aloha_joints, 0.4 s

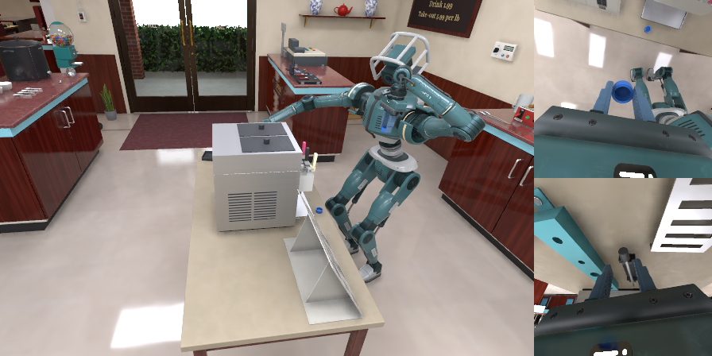R joints 67 52 -93 48 128 -55 80, 568 -412 56, 27 44 -86, -95 25 -17, 38. L joints 137 63 -95 108 122 -115 36, 341 298 496, 5 -2 -100, -26 -97 1, 34. Torso joints 363. Base. Camera 1251 1161 944, -36 -78 -52, -92 40 3
[2.394, 1.106, -1.651, 1.877, 2.134, -2.012, 0.632, 0.31, 1.178, 0.906, -1.622, 0.832, 2.229, -0.966, 1.402, 0.35, 0.363, 0.000, 0.000, 0.000]

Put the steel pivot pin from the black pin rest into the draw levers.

[2.394, 1.106, -1.651, 1.876, 2.135, -2.012, 0.633, 0.00, 1.115, 0.845, -1.592, 0.724, 2.260, -0.958, 1.324, 0.35, 0.363, 0.000, 0.000, 0.000]
